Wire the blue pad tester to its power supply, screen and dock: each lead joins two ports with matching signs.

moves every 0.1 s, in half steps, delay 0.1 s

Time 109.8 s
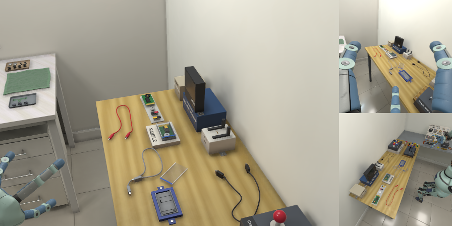C536 R422640384540507592585534460142t500418647i571541647m429541647e374571381

hold
B503502500
B511506500
B523513500
B534519500
B544524500
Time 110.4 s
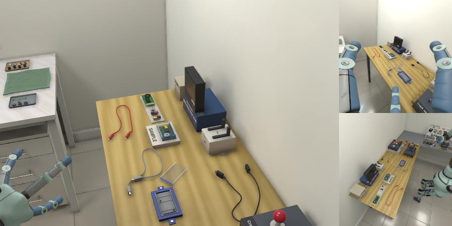C536 R430640388540507591585534460142t500418647i571541647m429541647e383571385

B550527500
B553530500
B554531500
B554530500
B552528500
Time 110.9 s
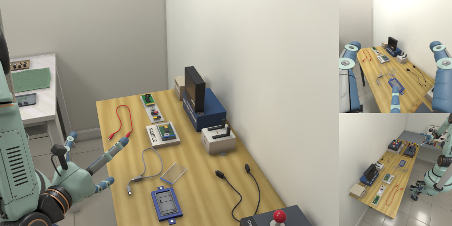C536 R460640404540507592585534460142t500418647i571541647m429541647e412571400

B545525500
B536520500
B527515500
B516509500
hold
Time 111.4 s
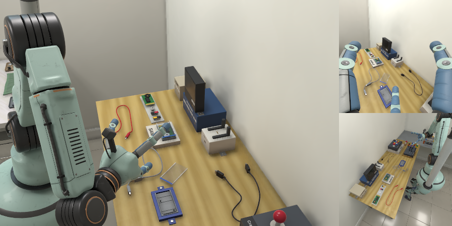C536 R479641414540508592585534460142t500418647i571541647m429541647e430571410

hold
R492508506497494499500t500502500i498499500m502499500 B500500500
R498522519490486498500t500512500i490494500m510494500
R504536531486478498500i490494500m510494500
R499544536483472497500t500510499i491495499m509495499
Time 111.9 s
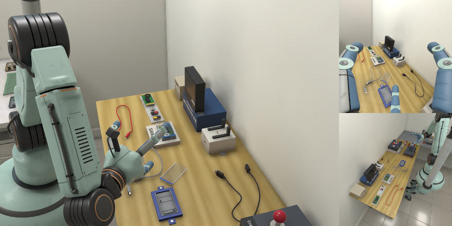C536 R478645418531512594589531467128t500428647i562536647m438536647e433572410

R495546536482468495500t500507499i491495499m509495499
R497544537481468493500t500506500i490495500m510495500
R499542536481468493500t500506500i489494500m511494500
R496542535483466492500t500506500i489494500m511494500
R498540534486466493500t500507500i490494500m510494500
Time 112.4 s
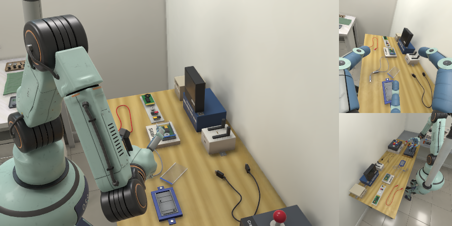C536 R476657427502527596597521492099t500438646i548528647m452528647e440575413

R498538534488466493500t500508500i490494500m510494500
R497536532489466490500t500509500i490494500m510494500
R499536531489466490500t500509500i490494500m510494500
R499536531489466492500t500509500i490494500m510494500
R496536530491464491500t500511500i490494500m510494500
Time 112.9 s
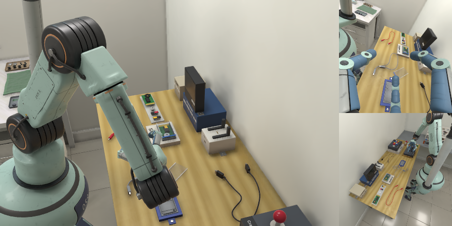C536 R475668436474537589597514522068t500451646i533519647m467519647e448578417

R498534529493464490500t500512500i490494500m510494500
R498534529493464490500t500512500i490494500m510494500
R496534530493466490500t500512500i489494500m511494500
R496532530495466489500t500512500i490494500m510494500
R498532529497464488500t500512500i495497500m505497500
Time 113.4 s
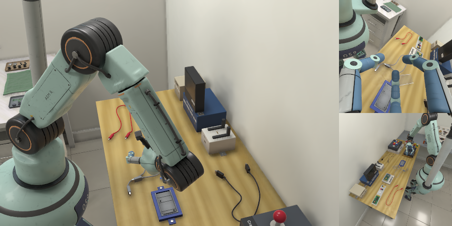C536 R473677444451546574585507552032t500470647i518511647m482511647e456581423

R498532529498464490500t500512500i496498500m504498500
R498532529498464490500t500502499i496497498m504498498
R498532529498464490500t500508496i486492493m514492493
R497532528499464489500t500502500i497498499m503498499
R496532529500464491500t500510497i491495495m509494495
